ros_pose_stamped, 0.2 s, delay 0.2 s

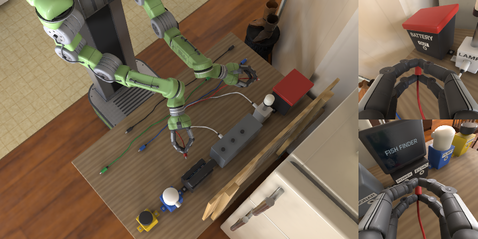R 664 -134 101, 70 -42 -58, -54 -84 -6, 0, tips 18 -4 145, 18 4 145, -18 9 147, -18 -9 146. L 631 304 111, 54 69 -48, 61 -71 -35, 0, tips 18 4 145, 18 -5 145, -18 -9 147, -18 9 147. Base. Camera 982 -426 1469, -29 25 -92, 68 74 -2
right_pose: {position: {x: 0.6644, y: -0.1341, z: 0.1006}, orientation: {x: 0.848, y: -0.265, z: 0.448, w: 0.107}}
right_gripper: {position: 0.0000}
right_thumb: {thumb_x: 0.0184, thumb_y: -0.0045, thumb_z: 0.1449}
right_index: {index_x: 0.0184, index_y: 0.0045, index_z: 0.1447}
right_middle: {middle_x: -0.0184, middle_y: 0.0087, middle_z: 0.1466}
right_ring: {ring_x: -0.0184, ring_y: -0.0090, ring_z: 0.1463}
left_pose: {position: {x: 0.6307, y: 0.3042, z: 0.1107}, orientation: {x: -0.833, y: -0.211, z: -0.404, w: 0.315}}
left_gripper: {position: 0.0000}
left_thumb: {thumb_x: 0.0184, thumb_y: 0.0038, thumb_z: 0.1450}
left_index: {index_x: 0.0184, index_y: -0.0052, index_z: 0.1450}
left_middle: {middle_x: -0.0184, middle_y: -0.0089, middle_z: 0.1466}
left_ring: {ring_x: -0.0184, ring_y: 0.0086, ring_z: 0.1468}
base: {forward: 0.0000, left: 0.0000, turn_left: 0.000}

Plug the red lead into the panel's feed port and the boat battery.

right_pose: {position: {x: 0.6614, y: -0.0337, z: 0.0986}, orientation: {x: 0.871, y: -0.176, z: 0.456, w: 0.052}}
right_thumb: {thumb_x: 0.0184, thumb_y: 0.0251, thumb_z: 0.1241}
right_index: {index_x: 0.0184, index_y: -0.0369, index_z: 0.1110}
right_middle: {middle_x: -0.0184, middle_y: -0.0370, middle_z: 0.1095}
right_ring: {ring_x: -0.0184, ring_y: 0.0351, ring_z: 0.1111}
left_pose: {position: {x: 0.6379, y: 0.3375, z: 0.1070}, orientation: {x: -0.855, y: -0.085, z: -0.413, w: 0.303}}
left_thumb: {thumb_x: 0.0184, thumb_y: -0.0259, thumb_z: 0.1237}
left_index: {index_x: 0.0184, index_y: 0.0360, index_z: 0.1114}
left_middle: {middle_x: -0.0184, middle_y: 0.0369, middle_z: 0.1100}
left_ring: {ring_x: -0.0184, ring_y: -0.0374, ring_z: 0.1088}
base: {forward: 0.0001, left: 0.0000, turn_left: 0.000}
